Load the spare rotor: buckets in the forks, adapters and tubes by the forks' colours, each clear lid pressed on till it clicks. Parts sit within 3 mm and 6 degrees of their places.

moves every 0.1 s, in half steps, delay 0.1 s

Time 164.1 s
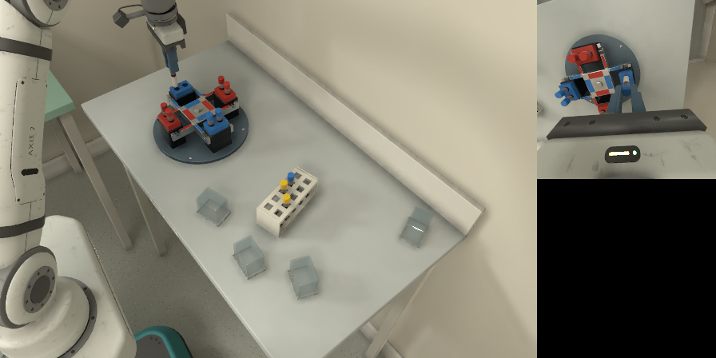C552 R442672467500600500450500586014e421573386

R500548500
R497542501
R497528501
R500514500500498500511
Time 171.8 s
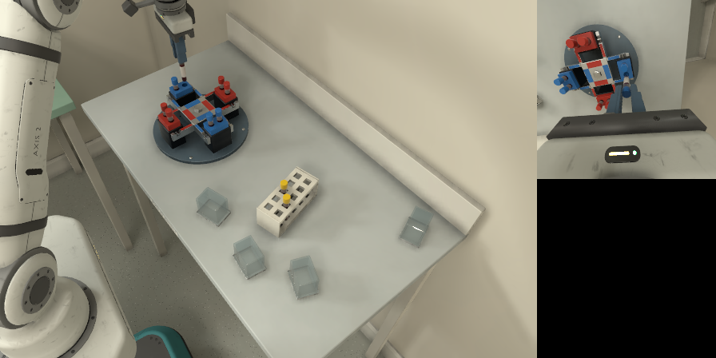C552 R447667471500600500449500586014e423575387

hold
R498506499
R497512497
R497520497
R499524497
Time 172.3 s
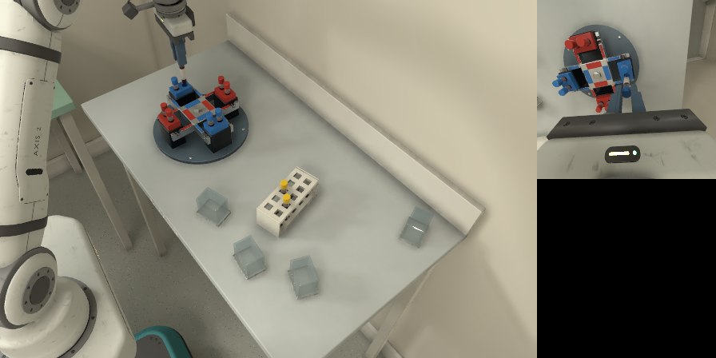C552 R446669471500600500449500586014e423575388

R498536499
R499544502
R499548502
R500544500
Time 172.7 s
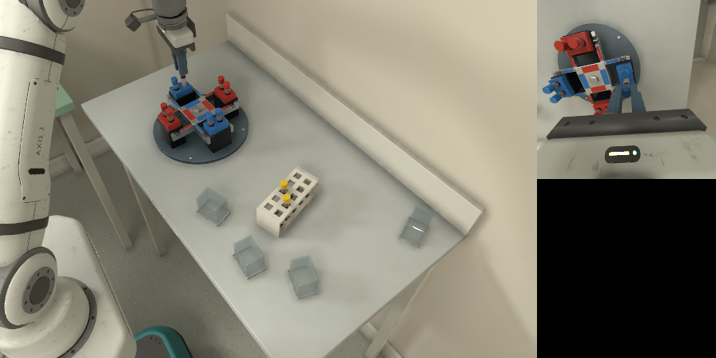C552 R446677471500600500449500586014e424578390

R498532499
R498514499501500498511
R500504500
R500500500500500500500
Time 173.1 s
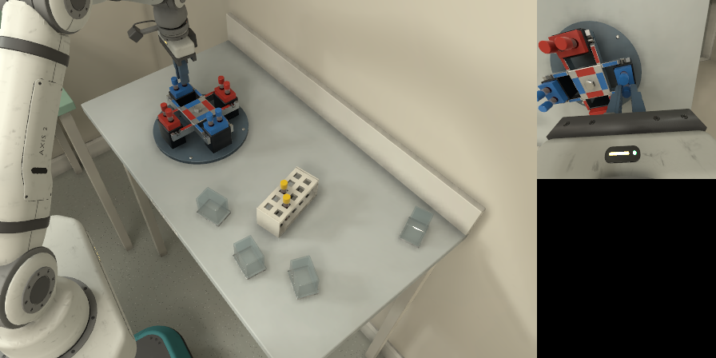C552 R446682471500600500449500586015e424579391

hold
hold
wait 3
R500486500
R503472497500500500535
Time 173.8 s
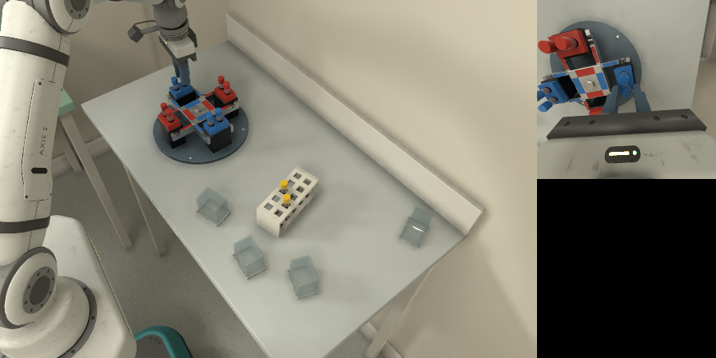C552 R446682471500600500449500586025e424579391

R516454485500498500500
R536448471500496500500
R568460451500494500500
R591480434500492500500
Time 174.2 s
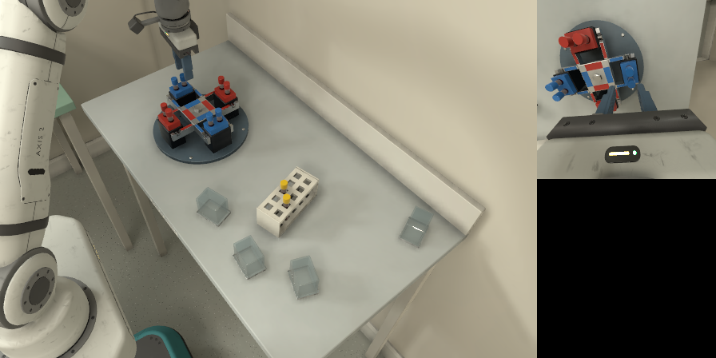C552 R451673467500600500447500585048e427574385

R606496422500490500500
R609500419500488500500
R609502419500488500500
R609502419498490499500
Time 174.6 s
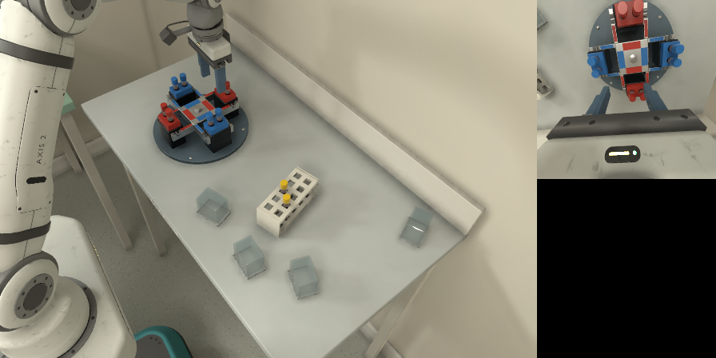C552 R473671451500600501441499581060e436570376

R609502419498490499500
R609502421501490498500
R609502419501490498500
R609502419499488497500
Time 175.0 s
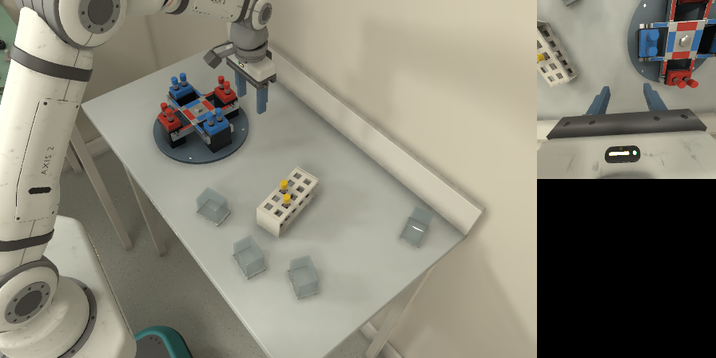C552 R495672435500600501435499576060e445569369

R609502419498488499500
R609502421500490500500
R607502418500490500500
R607502418498490499500
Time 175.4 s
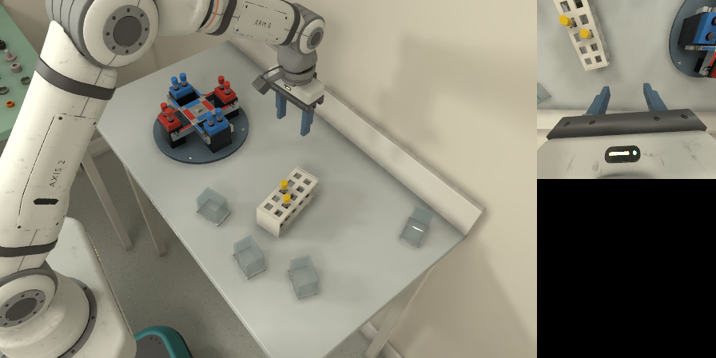C552 R518673418499600501430499571060e456572363

R609500419499490497500
R609502419499488497500
R609502419501488498500
R609502421500490500500
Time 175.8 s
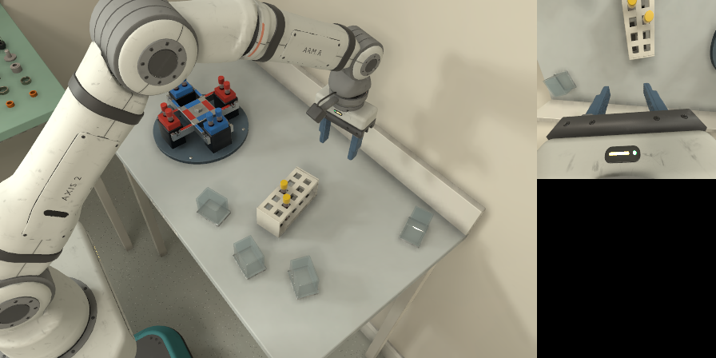C552 R540673401500600500424500565060e468578356

R609502421500490500500
R607504420498490499500
R601512423499490497500
R592524430499490497500
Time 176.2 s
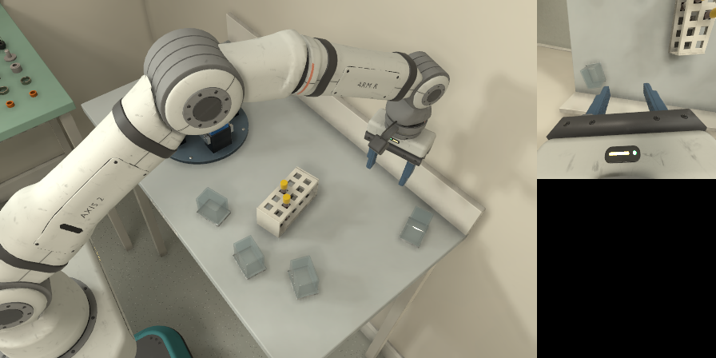C552 R563674385499600500419499559060e482590350

R571544447
R549560465500496500500
R525560484
R509550493
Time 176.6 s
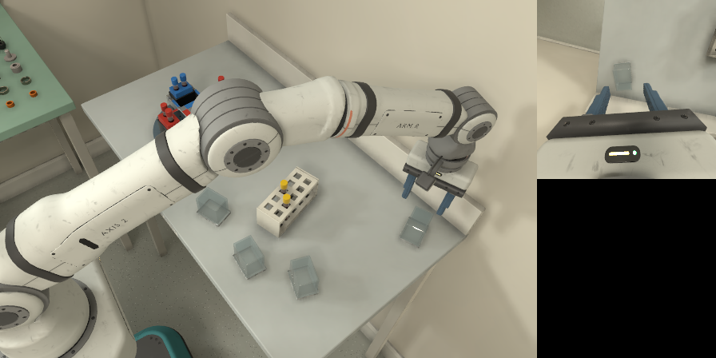C552 R576684375499600500417499555060e491603347

R501530498
R500514500
hold
hold
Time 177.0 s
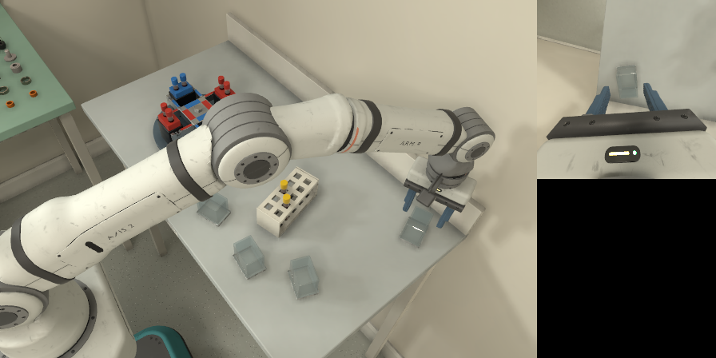C552 R577689374500600500417500555060e492604347

R497498501
hold
hold
R499508504500498500500
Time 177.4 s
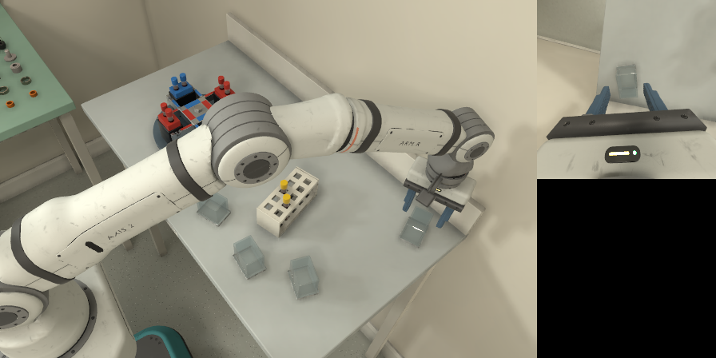C552 R577689374500600500417500555060e491604347

R500518506500496500500
R500532506
R501540503
R500538500
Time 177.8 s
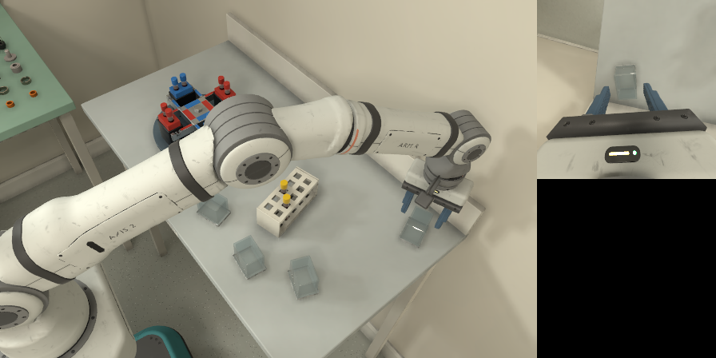C552 R577694375500600500416500554060e492607348

R500528500500500500470
hold
hold
hold
